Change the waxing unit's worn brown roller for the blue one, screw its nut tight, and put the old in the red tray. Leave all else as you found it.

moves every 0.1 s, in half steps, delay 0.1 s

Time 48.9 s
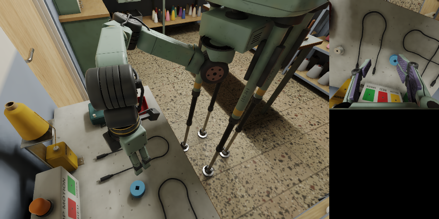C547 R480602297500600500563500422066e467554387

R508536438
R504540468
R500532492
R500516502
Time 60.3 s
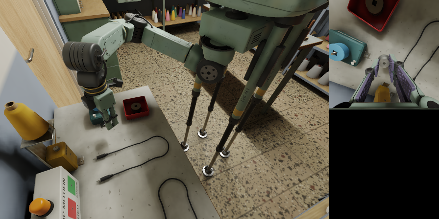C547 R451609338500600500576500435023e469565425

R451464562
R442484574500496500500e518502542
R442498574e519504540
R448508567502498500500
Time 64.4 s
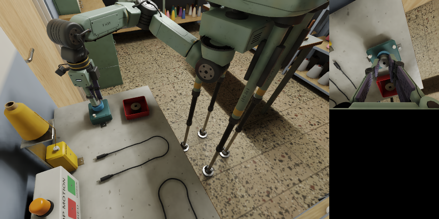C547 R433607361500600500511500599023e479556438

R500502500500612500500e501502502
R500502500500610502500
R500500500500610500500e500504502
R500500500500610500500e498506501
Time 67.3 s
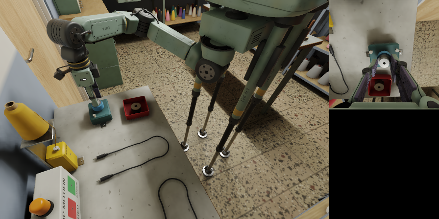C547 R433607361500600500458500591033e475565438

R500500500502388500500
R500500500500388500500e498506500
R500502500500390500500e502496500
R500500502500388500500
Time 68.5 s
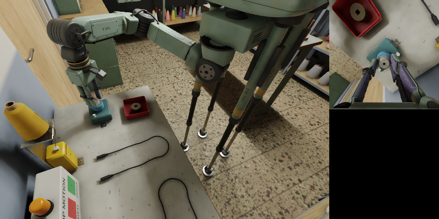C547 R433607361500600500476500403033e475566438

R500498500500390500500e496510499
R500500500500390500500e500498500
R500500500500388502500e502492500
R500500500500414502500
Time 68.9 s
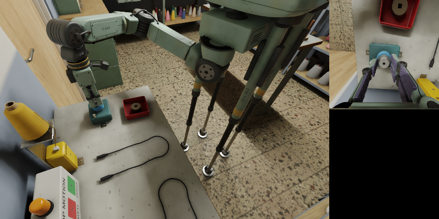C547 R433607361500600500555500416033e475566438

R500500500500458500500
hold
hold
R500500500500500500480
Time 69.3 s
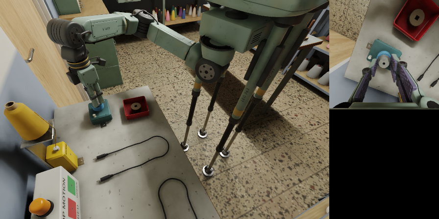C547 R433607361500600500576500435033e475566438

hold
hold
hold
hold
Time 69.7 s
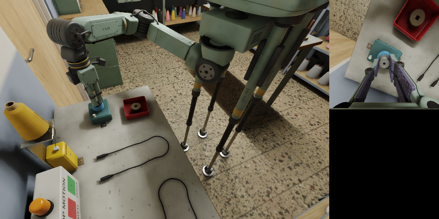C547 R432607361500600500576500435024e475567438

hold
R502500499500526500500
R502500499500570500500
R502500499500600500500
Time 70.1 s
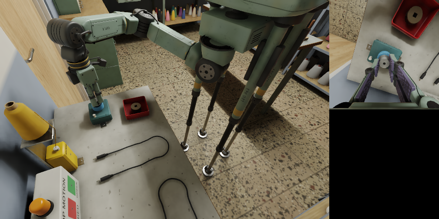C547 R433607361500600500567500425023e475566438

R500500498500610500500
R500500498500616500500e513464497
R500500498500614500500
R500500498500612500500
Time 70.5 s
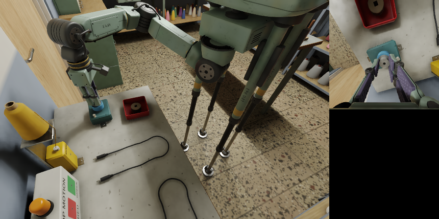C547 R433607361500600500492500400023e477560438

R500500498498614500500e504490499
R500500498500612500500
R500500498500614500500e498504500
R500500498500614500500e500504502
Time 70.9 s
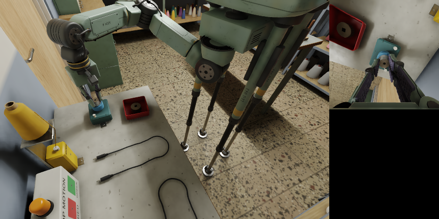C547 R433607361500600500421500439023e479556438

R500500500498614500500e500502502
R500500500498612501500e500502502
R500500500500612500500
R500500500500614500500e498502500
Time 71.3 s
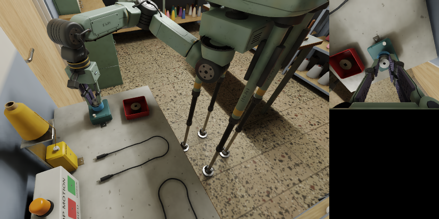C547 R433607361500600500402500518023e479556438

R500500500500614500500
R500500500500612500500e498508501
R500500500500614500500
R500500500500614500500e498508501
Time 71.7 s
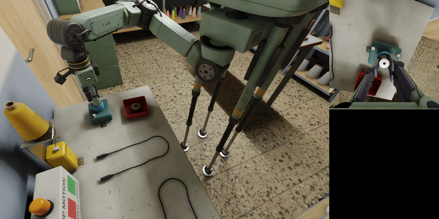C547 R433607361500600500447500585023e479556438

R502500500500612500500e498506501
R502500500500614500500e500502502
R502500500500614500500e500502500
R502500500500614500500
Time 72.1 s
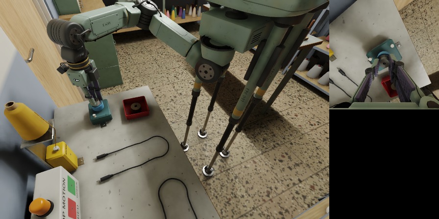C547 R432607361500600500528500596023e479556438

R502500500498612500500e500504502
R502502500498612500500
R502502500498612500500e498506501
R502502500500612500500e498504500
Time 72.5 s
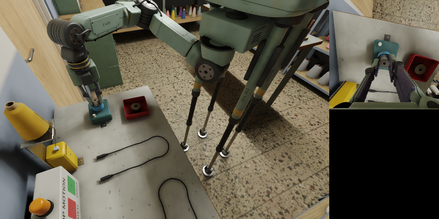C547 R432607361500600500590500544023e479556438

R502502499500612500500
R502502499498590500500
R502502499498542500500
hold
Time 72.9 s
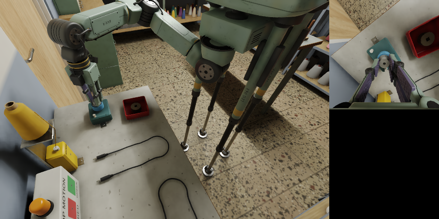C547 R432607361499600500597500476023e480553438

R502500499500500498500
hold
hold
R502502499500500500510
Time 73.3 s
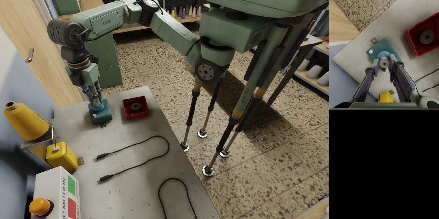C547 R432607361500600500597500475023e480553437

hold
hold
R500500500
hold
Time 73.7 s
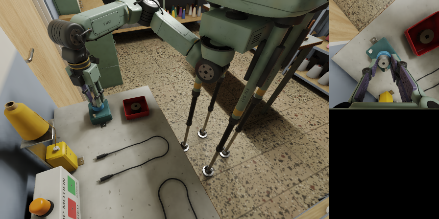C547 R433607361500600500597500475033e481553437

hold
R500500500500474500500
R500500500500430500500
R500500500500398500500
R500500500500390500500e483540504
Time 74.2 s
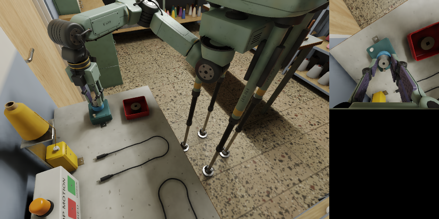C547 R433607361500600500600500499033e480555438

R500500500500388500500
R500500500500386500500
R500500500502386500500
R500500500502388500500
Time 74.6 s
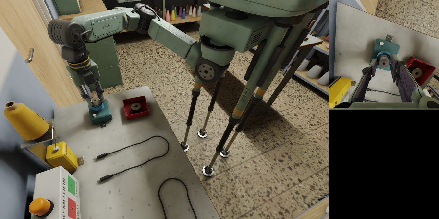C547 R433607361500600499569500572033e477563439

R500500498500386500500e497506497
R500500500500388500500
R500500502500388500500e498506500
R498500500500388500500e502494500
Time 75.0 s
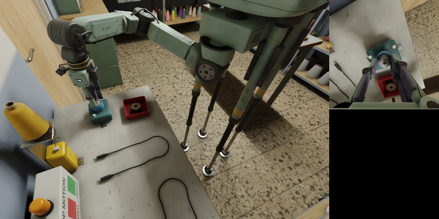C547 R433607361500600500492500600033e475566438

R498500500500386500500
R500500500500386500500e500500500
R500502500500388500500e504492501
R500500500500388500500
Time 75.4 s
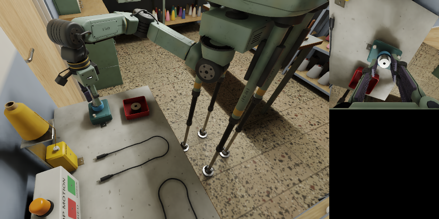C547 R433607361500600500421500561033e475566438

R502500500500386500500e502496500
R500500500500388500500e502494500
R500500500501386502500
R500500500500386500500e500502500
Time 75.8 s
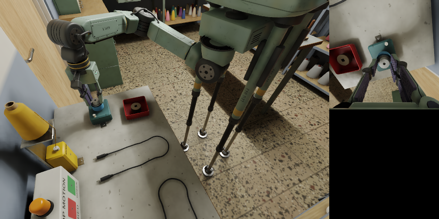C547 R433607361500600500401500484033e476565438

R500500500500388500500e502496500
R500498502500390500500
R500500500500386500500e502496500
R500502500500386500500
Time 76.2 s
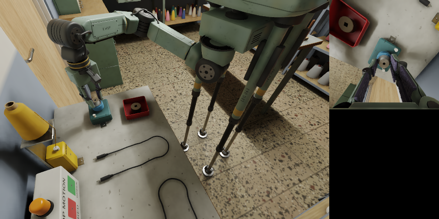C547 R433607361500600500445500416033e475566438

R500500500502388500500e497504497
R500500500500388500500e502494500
R500500500500386500500
R500500500500386500500
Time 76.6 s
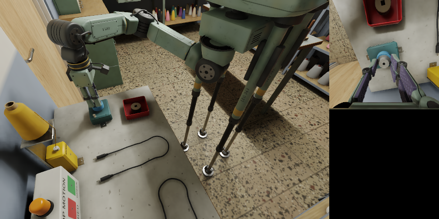C547 R433607361500600500526500403033e475565438

R500500498500412500500
R500500500500456500500
R500500500
hold
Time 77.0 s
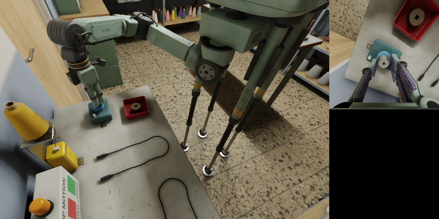C547 R433607361500600500577500436033e474569438

R500500500500500500479
R500500500
hold
hold
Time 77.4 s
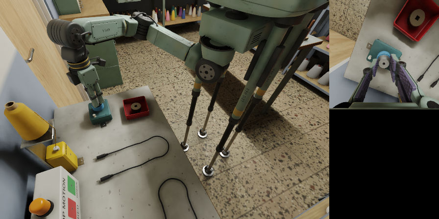C547 R433607361500600500577500436027e474569438

hold
hold
R500500498500524500500e504488501
R500500498500568500500
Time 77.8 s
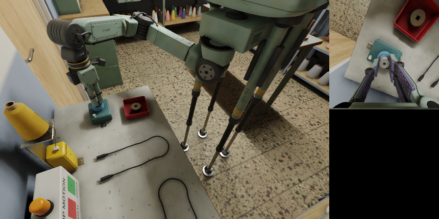C547 R433607361500600500577500436024e474569438

R500500498500600500500
R500500498500610500500
R500500498500612500500
R500500498500616500500
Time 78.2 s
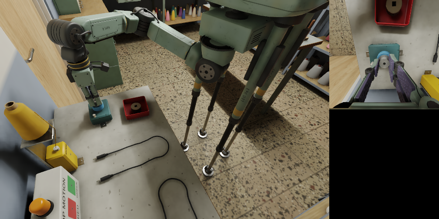C547 R433607361500600500524500403023e476564438

R500500498500612500500e516462500
R500500498500612502500
R500500498500614502500e506486500
R500500498498614500500
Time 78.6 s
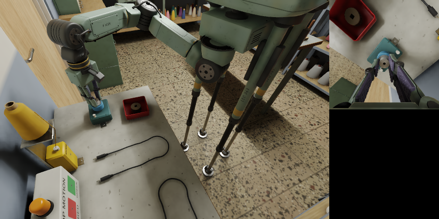C547 R433607361500600500444500417023e479556438

R500500498498612500500e498508501
R500500500500614500500e498506501
R500500500500612500500e500502502
R500500500500614502500e500502502
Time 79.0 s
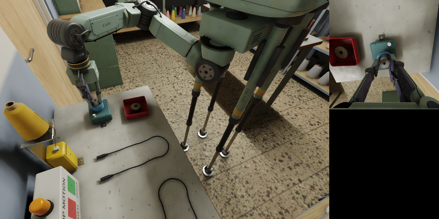C547 R433607361500600500401500486023e479557438

R500500500500612500500
R500500500500612500500e500502500
R500502500500612500500
R500502500500612500500e498506501
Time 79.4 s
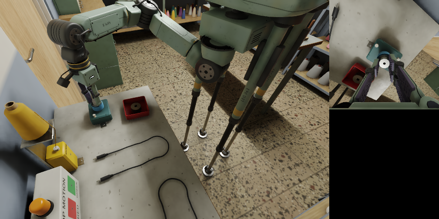C547 R433607361500600500423500564023e479556438

R500502500500614500500e500502502
R500502500500610500500e500500500
R502502500500612500500e500502500
R502502500500614500500e502496500
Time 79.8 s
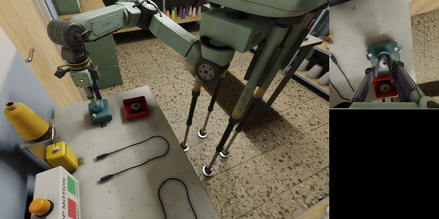C547 R433607361500600500495500600023e479556438

R502502500498614500500e500504502
R502502500498614500500
R502502500499610498500e500504502
R502502500500610498500e498506501
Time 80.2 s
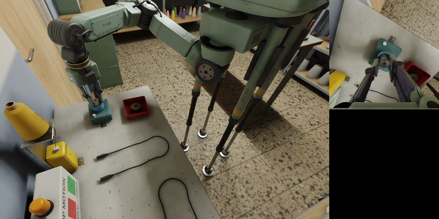C547 R432607361499600500572501570023e479555438

R502502500500614498500
R502502500500614500500
R502502500500588500500
R502502499500544498500
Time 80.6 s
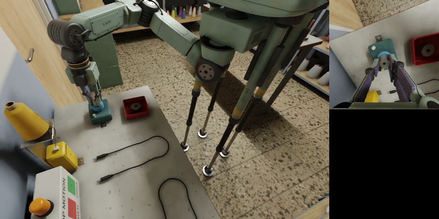C547 R432607361499600500600501495023e481553437

hold
hold
R502502499498498500510
hold
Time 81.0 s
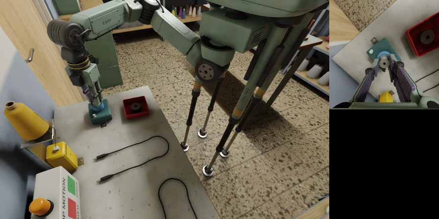C547 R432607361500600500597500475023e481550437

hold
hold
R500498502500492500500
R500498502500454500500
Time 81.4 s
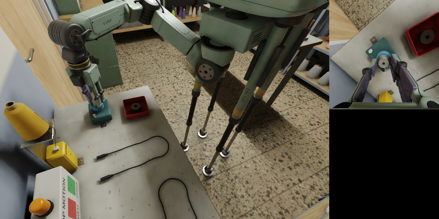C547 R433608361500600500597500476033e481551437

R500500500500412500500e484534504
R500502498500392500500
R498500500502390500500
R500500500502390500500
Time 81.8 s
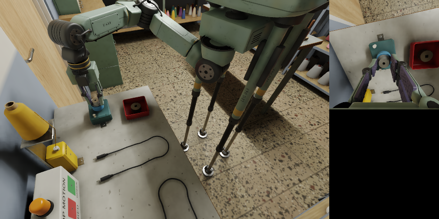C547 R433608361500600499596500530033e479556438

R500500500500388500500
R500502500500386500500
R500500500500388500500e486534498
R500500500500390500500
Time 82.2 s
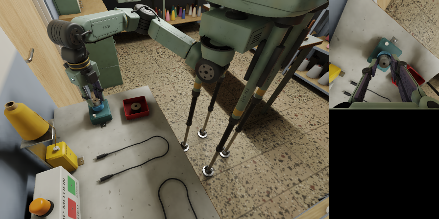C547 R433608361500600500543500591033e476563438

R500500500500388500500e500500500
R500500500500388500500
R500498500500388500500e502494500
R500502500500390500500e502494500
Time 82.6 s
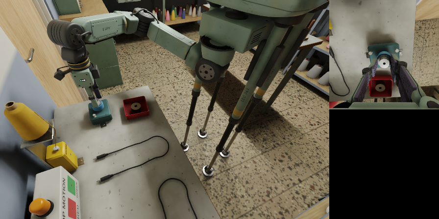C547 R433607361500600500462500592033e475566438

R500500500500388502500
R500500500500386500500e500502500
R500500500502386500500e502492499
R500500500502388500500
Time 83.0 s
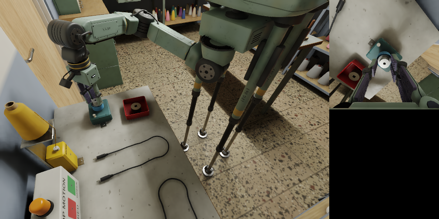C547 R433608361500600500406500534033e475566438

R500500500500386500500e501500502
R500500500500388500500e503496503
R500500500500388500500
R500500500500388500500e500498500
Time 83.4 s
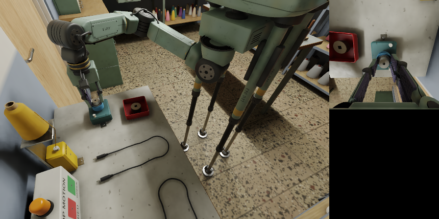C547 R433608361500600500411500454033e475565438

R500500500500388500500
R500498500500386500500e500500500
R500502500500388500500e504492501
R500500500500386500500
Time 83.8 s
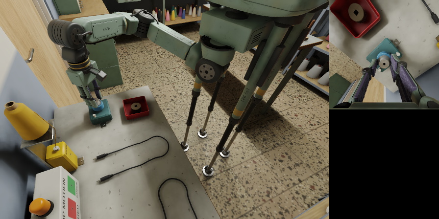C547 R433607361500600500473500404033e475566438

R500500502502388500500
R500500500500386500500
R500500498500398500500
R500500500500436500500
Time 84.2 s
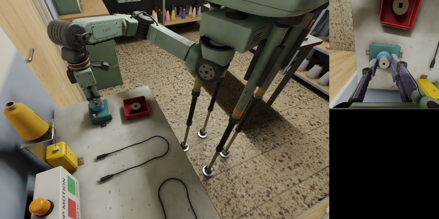C547 R433607361500600500555500416033e474569438

R500500500500474500500
hold
R500500500500500500479
hold
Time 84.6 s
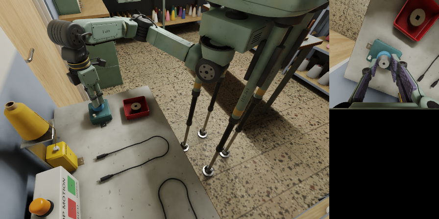C547 R433607361500600500577500436033e474571438

hold
hold
hold
hold
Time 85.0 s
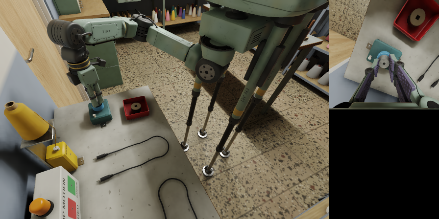C547 R433607361500600500576500436024e474571438

R500500500500508500500e506484501
R500500498500546500500e517452504
R500500500500588500500
R500500500500610500500
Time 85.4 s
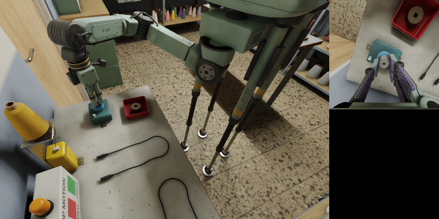C547 R433607361500600500567500426023e475567438

R500500500500612500500
R500500500500614500500
R500500500500614500500
R500502500500614500500
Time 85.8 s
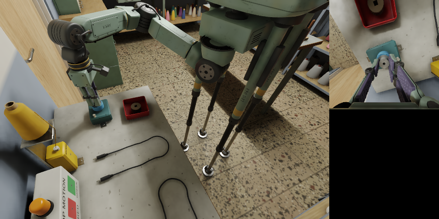C547 R433607361500600500492500400023e478559438

R500502500500612500500e506486500
R500502500500614500500e498506501
R500502500500610500500e496510501
R500502500500614500500e500500500
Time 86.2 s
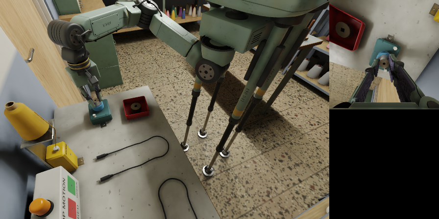C547 R433608361500600500421500439023e479556438

R500502500498612500500e500504502
R500502500498612500500
R500502500500610500500e498506501
R502502500500612500500
